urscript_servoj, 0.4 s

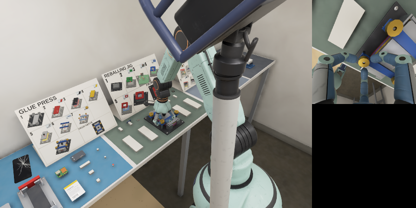R joints 19 26 117 5 29 68, 392 -139 58, 0 0 -100, -2 -100 0, 35, tips 0 -25 132, 22 12 132, -21 13 132. Torso joints 280. Base. Camera -145 566 839, 51 -62 -59, -78 -63 -1
servoj([0.3267, 0.4620, 2.0506, 0.0905, 0.5084, 1.1916])
rq_move(193)
set_thumb([0.000, -0.025, 0.132])
set_index([0.022, 0.012, 0.132])
set_middle([-0.021, 0.013, 0.132])
set_torso([0.280])
set_base([0.000, 0.000, 0.0000])

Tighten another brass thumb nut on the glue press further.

servoj([0.3346, 0.2972, 2.0566, 0.0727, 0.6669, 1.2057])
rq_move(157)
set_thumb([0.000, -0.035, 0.138])
set_index([0.034, 0.020, 0.142])
set_middle([-0.034, 0.020, 0.142])
